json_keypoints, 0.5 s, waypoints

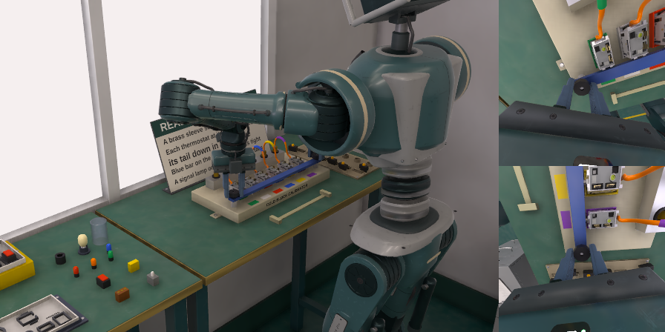R 402 -200 70, 0 0 -100, 99 16 0, 29. L 403 156 69, 0 0 -100, -57 -82 0, 29. Base. Camera -692 1211 849, 64 -65 -42, -71 -70 0
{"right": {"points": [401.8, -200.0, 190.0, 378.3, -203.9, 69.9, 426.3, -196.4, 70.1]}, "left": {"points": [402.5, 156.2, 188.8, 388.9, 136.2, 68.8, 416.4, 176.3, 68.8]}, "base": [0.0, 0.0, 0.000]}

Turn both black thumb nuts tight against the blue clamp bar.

{"right": {"points": [401.6, -199.8, 191.0, 382.7, -193.7, 70.7, 423.6, -206.0, 71.3]}, "left": {"points": [401.4, 155.9, 190.0, 382.9, 145.5, 69.9, 420.2, 166.3, 70.0]}}
